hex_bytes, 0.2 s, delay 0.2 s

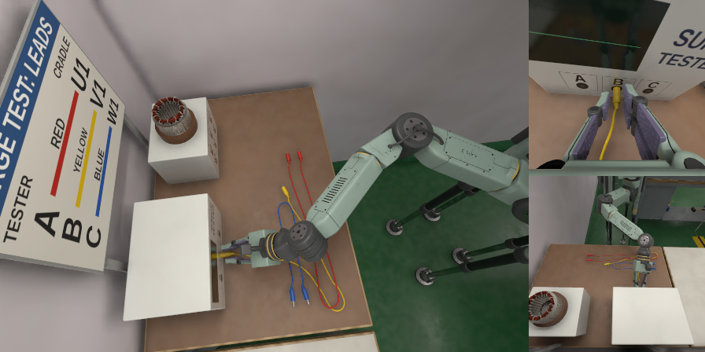R -128 754 120, -78 63 0, -12 -14 98, 22. Base. Camera 1660, -5 91 42, 100 5 0

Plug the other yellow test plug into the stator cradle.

7DF86669F7767E784DC3A800800800
